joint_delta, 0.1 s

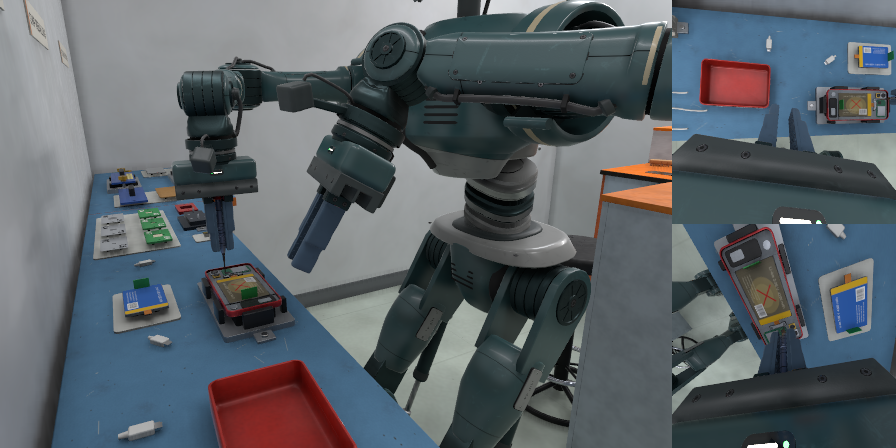R joints 91 13 -94 84 -88 87 166, 472 -5 86, -1 0 -100, 100 -9 -1, 9. L joints 82 69 -79 132 -113 75 53, 437 232 135, 49 -11 -87, -20 -98 1, 16. Torso joints 383. Base. Camera 592 629 290, -42 -86 -28, -90 44 -2

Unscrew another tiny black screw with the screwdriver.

R498500499500498498499491 B500500500
